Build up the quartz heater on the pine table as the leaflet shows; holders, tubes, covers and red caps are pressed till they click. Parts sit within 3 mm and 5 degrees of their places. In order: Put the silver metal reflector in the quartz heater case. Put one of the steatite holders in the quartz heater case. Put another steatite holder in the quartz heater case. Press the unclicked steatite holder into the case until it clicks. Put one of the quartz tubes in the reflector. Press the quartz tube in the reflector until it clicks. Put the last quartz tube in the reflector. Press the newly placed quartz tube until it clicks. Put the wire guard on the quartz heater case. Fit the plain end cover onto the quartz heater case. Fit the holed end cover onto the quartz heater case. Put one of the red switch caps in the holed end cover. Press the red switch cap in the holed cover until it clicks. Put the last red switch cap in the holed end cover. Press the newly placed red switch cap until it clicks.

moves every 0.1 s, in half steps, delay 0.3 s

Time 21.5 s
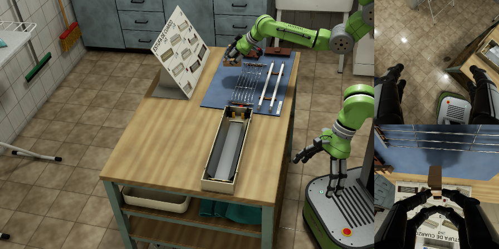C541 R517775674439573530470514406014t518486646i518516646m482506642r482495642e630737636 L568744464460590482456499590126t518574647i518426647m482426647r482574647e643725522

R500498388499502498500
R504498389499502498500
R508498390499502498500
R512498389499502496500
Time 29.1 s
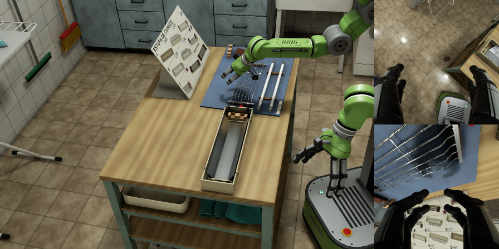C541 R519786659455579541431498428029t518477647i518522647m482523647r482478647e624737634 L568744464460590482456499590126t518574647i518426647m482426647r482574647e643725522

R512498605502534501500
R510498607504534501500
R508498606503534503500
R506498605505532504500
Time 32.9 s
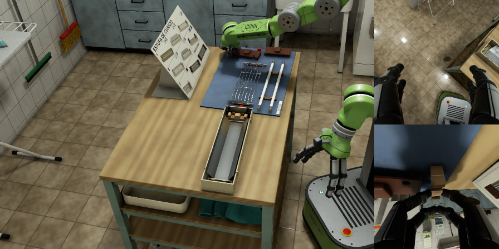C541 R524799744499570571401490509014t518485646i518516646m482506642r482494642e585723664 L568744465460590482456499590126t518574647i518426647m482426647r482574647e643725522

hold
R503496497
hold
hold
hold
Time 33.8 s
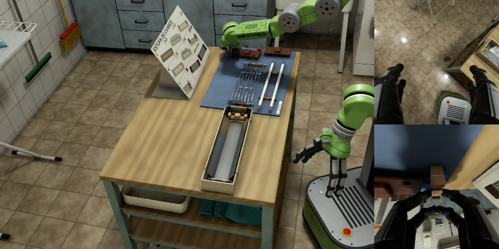C541 R524799744499570571401490509014t518485646i518515646m482506642r482495642e586724664 L568744465460590482456499590126t518574647i518426647m482426647r482574647e643725522

R504422499
R502440499
R502466501
R500486500
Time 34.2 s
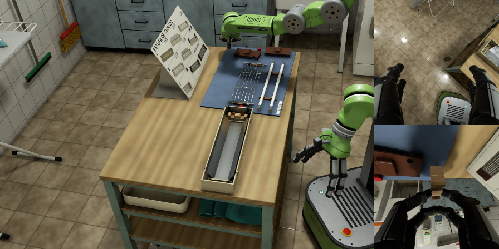C541 R524784744499570571401490509014t518485646i518515646m482506642r482495642e590724661 L568744465460590482456499590126t518574647i518426647m482426647r482574647e643725522

hold
hold
B500501500
B503506495
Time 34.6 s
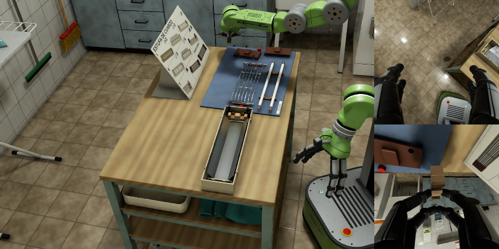C541 R524779744499570571401490509014t518485646i518515646m482506642r482495642e591723661 L568744465460590482456499590126t518574647i518426647m482426647r482574647e643725522

B509515487
B516527478
B522537471
B526545464
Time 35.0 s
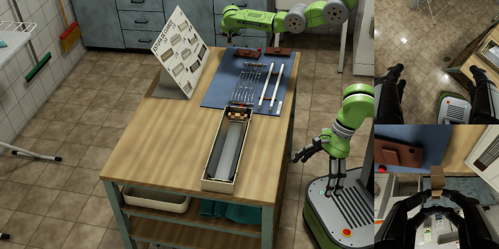C541 R526779744500570571401490511014t518485646i518515646m482506642r482495642e591723659 L566743464459590482458499591126t518574647i518426647m482426647r482574647e641725519

B530551459
B533555455
R503500503 B534556454
B532554455
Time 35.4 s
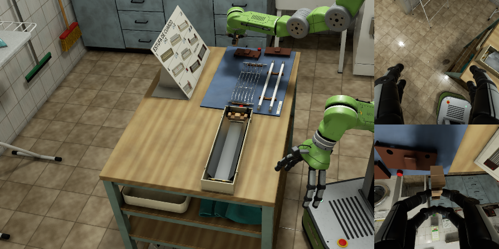C541 R535778736508570571403490521014t518485646i518515646m482506642r482495642e592724646 L546744454458590487467498594126t518574647i518426647m482426647r482574647e627725502

B530550458
B527544463
B522537470
B516528478
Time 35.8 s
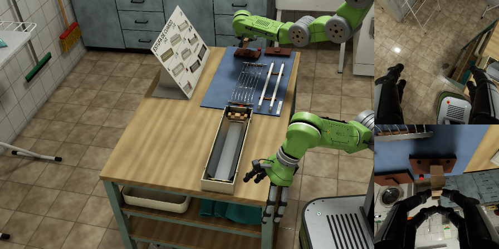C541 R546778728516570570406490532014t518485646i518515646m482506642r482495642e591723634 L523744446457590492479499598126t518574647i518426647m482426647r482574647e612725487

B509517486
hold
hold
hold
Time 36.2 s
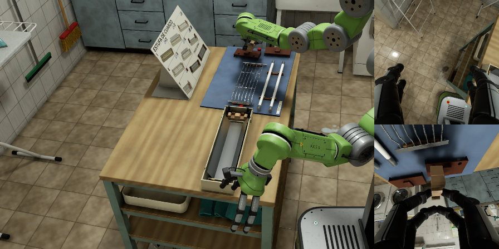C541 R552778721522570568409490539014t518485646i518515646m482506642r482495642e590724623 L506745442456590496487498599126t518574647i518426647m482426647r482574647e597725475

hold
hold
hold
hold
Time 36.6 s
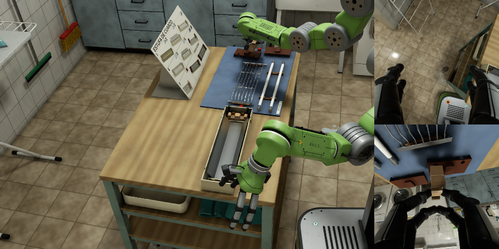C541 R554779723522570568409490540014t518485646i518515646m482506642r482495642e590724622 L507743444456590495487499599126t518574647i518426647m482426647r482574647e595725474

hold
hold
hold
R501476496
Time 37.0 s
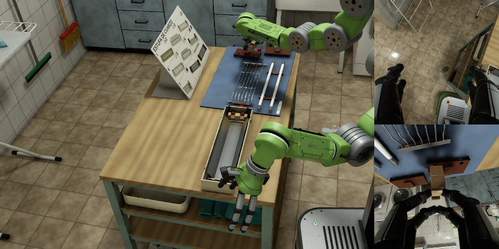C541 R553778722522570568409490540014t518485646i518515646m482506642r482495642e590723622 L506744443456590496487499599126t518574647i518426647m482426647r482574647e595725474

R494456486500496500500
R477462454499488502500
R462484421499480502500
R454496404499474502500
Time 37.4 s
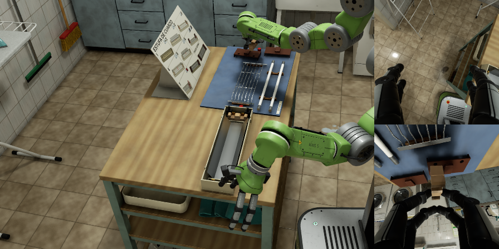C541 R553774721521570568408490539014t518485646i518515646m482506642r482495642e591723621 L506744443456590495487499599126t518574647i518426647m482426647r482574647e595725474

R453500402499472502500
R452502404499474504500
R450504403499474504500
R450504405499472504500
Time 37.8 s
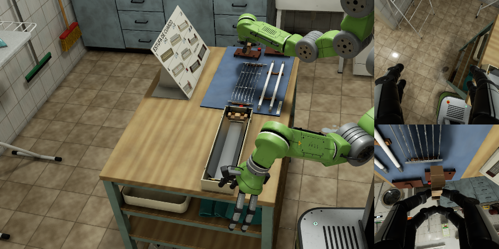C541 R544773705510571570404489525014t518485646i518515646m482506642r482495642e594728611 L506744443456590496487499599126t518574647i518426647m482426647r482574647e595725474

R450504403499472504500
R448502403499472504500
R448504403499472502500
R450504405498474501500
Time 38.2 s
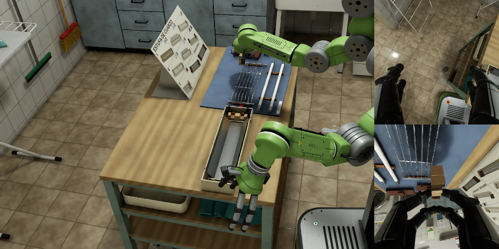C541 R533773685494571570401486505014t518485646i518515646m482506642r482495642e600732599 L506744443456590496487499599126t518574647i518426647m482426647r482574647e595725474

R450504405497474503500
R450504403497472503500
R450504403497472503500
R450502405497472503500
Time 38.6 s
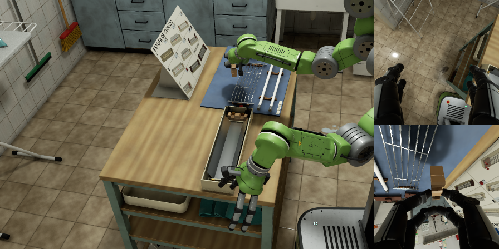C541 R522774664479572567402485486014t518485646i518515646m482506642r482495642e605734592 L506744443456590496487499599126t518574647i518426647m482426647r482574647e595725474

R452504406497472503500
R452504404498472501500
R452502404498472501500
R455502402497472503500
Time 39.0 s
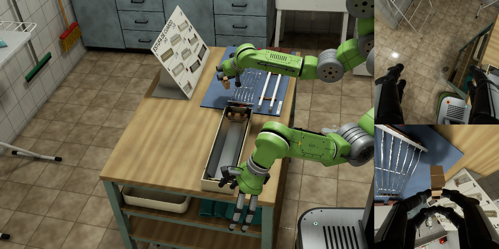C541 R509775641463572559408482465014t518485646i518515646m482506642r482495642e607735586 L506744443456590496487499599126t518574647i518426647m482426647r482574647e595725474

R461502402495470503500
R468502400496470501500
R475502397496472501500
R481504395495472503500
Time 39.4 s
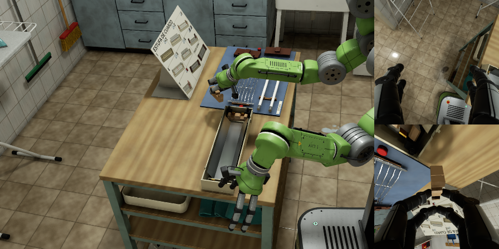C541 R499776620451572549418481447014t518485646i518515646m482506642r482495642e607735583 L506744443456590496487499599126t518574647i518426647m482426647r482574647e595725474

R490504393495472503500
R497502393498472501500
R500502394498472501500
R503502393496472501500
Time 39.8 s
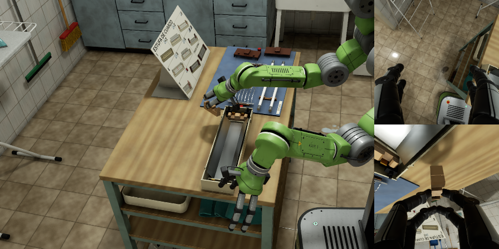C541 R494777600443573538429479433014t518485646i518515646m482506642r482495642e607735581 L506744443456590496487499599126t518574647i518426647m482426647r482574647e595725474

R505502393496472501500
R507502394496472501500
R509504394496474501500
R507502394496474501500
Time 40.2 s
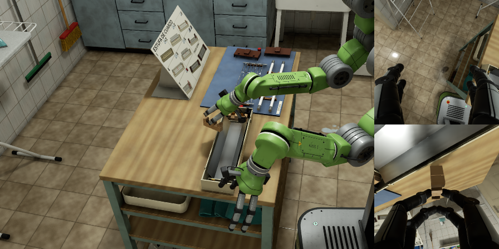C541 R494778576436573525443477421014t518485646i518515646m482506642r482495642e609735579 L506744443456590496487499599126t518574647i518426647m482426647r482574647e595725474

R507502394496472499500
R507502394496472499500
R506504396496474499500
R505510400496474499500
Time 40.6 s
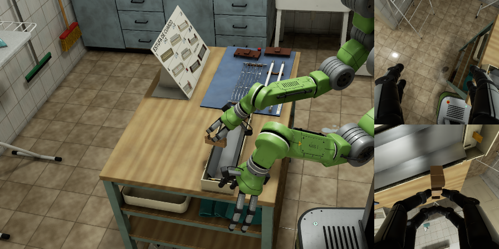C541 R495779553432573510460475412014t518485646i518515646m482506642r482495642e609735576 L506744443456590496487499599126t518574647i518426647m482426647r482574647e595725474

R506520410496476499500
R505536443496484501500
R503544480
R504532501
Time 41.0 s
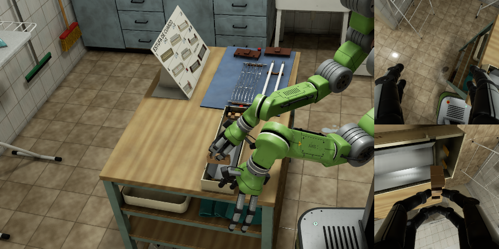C541 R496782528433574495479474406014t518485646i518515646m482506642r482495642e605735570 L506744442456590496487499599126t518574647i518426647m482426647r482574647e595725474

hold
hold
hold
hold
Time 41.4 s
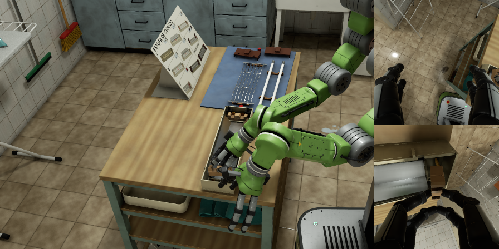C541 R496788525432573492482473406014t518485646i518515646m482506642r482495642e605736570 L506744442456590496487499599126t518574647i518426647m482426647r482574647e595725474

hold
R501498502
R501498504
hold
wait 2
